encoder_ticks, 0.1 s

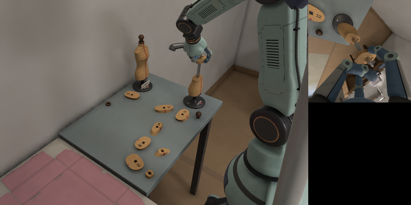R joints 27 3 117 -35 46 93, 323 -300 1063, -5 -51 -86, -9 -86 51, 44, tips 0 28 102, 29 14 149, -27 14 149. Torso joints 261. Base. Camera 37 634 1576, 37 -70 -61, -88 -48 1
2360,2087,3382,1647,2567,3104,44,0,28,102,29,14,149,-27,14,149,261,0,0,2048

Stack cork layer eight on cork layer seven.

2356,2126,3413,1603,2512,3168,30,0,28,102,21,13,148,-20,13,148,261,0,0,2048
